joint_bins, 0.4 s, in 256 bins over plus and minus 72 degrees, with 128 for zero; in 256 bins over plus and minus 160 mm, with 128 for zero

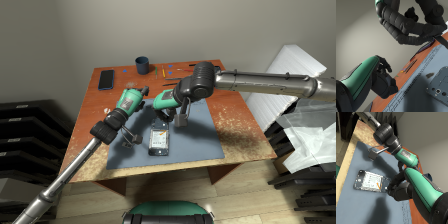R joints 89 41 -93 117 68 -54 11, 425 5 849, 4 -10 -99, 37 93 -8, 0, tips 13 38 124, 21 48 122, 4 54 123, -9 33 67, -19 34 62. L joints 6 29 -24 111 -5 -8 22, 548 95 825, 73 -26 -63, -52 38 -76, 10, tips 17 -29 107, 18 -65 108, 6 -43 74, -10 -40 66, -21 -40 60. Torso joints 217. Base. Head 0 44. Camera 148 0 1258, 60 0 -80, 0 -100 0

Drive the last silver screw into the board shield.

124 120 136 103 182 110 23 1 128 128 128 128 128 128 128 128 128 128 128 128 128 128 128 128 128 128 128 128 128 128 27 128 128 128 128 128 128 128 128 128 128 128 128 128 128 128 128 128 128 128 128 128
